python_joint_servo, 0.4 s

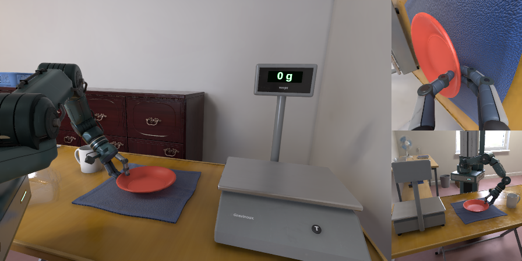R joints -38 -38 65 76 -39 70 -36, 382 366 33, 49 -48 -73, -53 51 -68, 6, tips 0 -11 122, 10 9 123, -10 9 123. Torso joints 445. Camera 270 -364 360, 46 86 -23, 88 -47 2
arm.servo_j([-0.656, -0.662, 1.128, 1.319, -0.682, 1.215, -0.633])
arm.gripper.move(0.006)
arm.move_thumb(0.000, -0.011, 0.122)
arm.move_index(0.010, 0.009, 0.123)
arm.move_middle(-0.010, 0.009, 0.123)
torso.move(0.445)

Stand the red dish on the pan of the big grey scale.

arm.servo_j([-0.655, -0.664, 1.115, 1.325, -0.680, 1.221, -0.637])
arm.gripper.move(0.000)
arm.move_thumb(0.000, -0.006, 0.122)
arm.move_index(0.010, 0.003, 0.123)
arm.move_middle(-0.010, 0.003, 0.123)
